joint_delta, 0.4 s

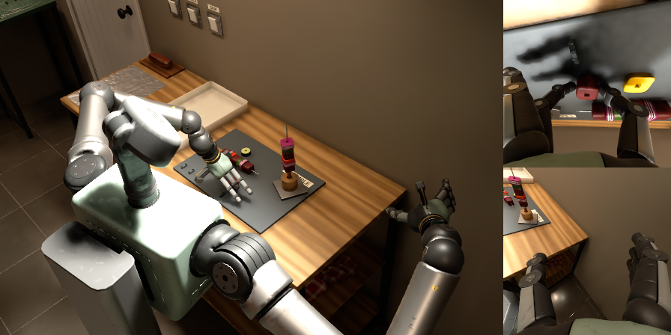R joints -19 63 50 117 -64 11 142, 528 -426 317, 77 48 -42, 62 -72 33, 126, tips 0 -75 145, 23 74 147, 0 74 147, -23 74 147. L joints 99 51 -122 110 -46 -12 31, 555 232 36, 31 -17 -94, 40 92 -3, 34, tips 0 27 145, 23 -98 133, 0 -25 146, -23 -101 130. Torso joints 752. Base. Camera -375 -690 1249, 56 50 -66, 60 -80 -9

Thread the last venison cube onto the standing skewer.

L500500500500500500500483t500498500i500495496m500503500r500499499 B500500500
